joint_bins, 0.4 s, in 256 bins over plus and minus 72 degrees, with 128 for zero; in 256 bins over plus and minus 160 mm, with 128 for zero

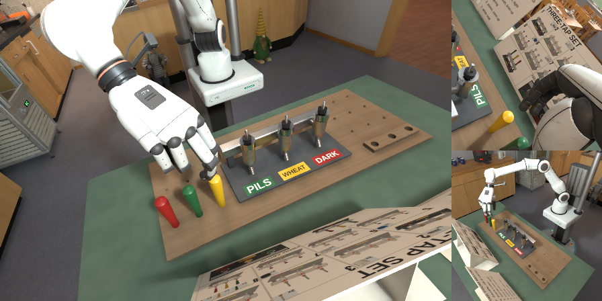R joints 34 32 72 16 77 -102, 680 -260 187, -1 1 -100, 84 54 0, 67, tips 22 21 177, 34 106 178, 9 112 178, -14 57 94, -30 55 84. Torso joints 462. Base. Camera 1019 -262 518, -69 16 -70, 36 92 -14

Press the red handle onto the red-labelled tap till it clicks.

135 141 113 128 124 138 77 128 138 128 128 123 128 128 121 128 128 128 128 128 128 128 128 128 128 128
